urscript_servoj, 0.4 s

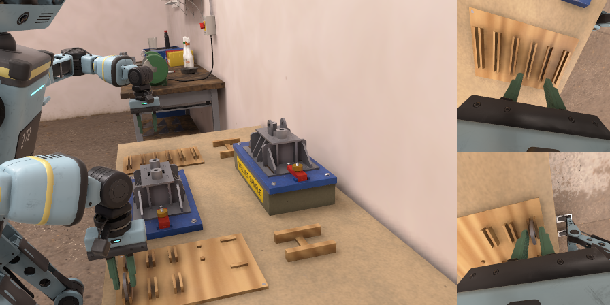R joints 89 89 -92 124 -105 71 -52, 330 -433 40, 0 0 -100, -100 1 0, 21. L joints 126 72 -113 114 91 -79 -49, 427 381 129, 0 -1 -100, -100 -1 0, 43. Torso joints 447. Base. Camera 413 -1138 536, 20 92 -33, 97 -24 -7
servoj([1.5534, 1.5453, -1.5986, 2.1574, -1.8271, 1.2310, -0.9068]) # right
rq_move(205) # right
servoj([2.1966, 1.2499, -1.9755, 1.9855, 1.5800, -1.3814, -0.8471]) # left
rq_move(155) # left
set_torso([0.447])
set_base([0.000, 0.000, 0.0000])

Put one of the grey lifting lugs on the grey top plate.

servoj([1.5452, 1.5414, -1.6032, 2.1526, -1.8358, 1.2190, -0.9046]) # right
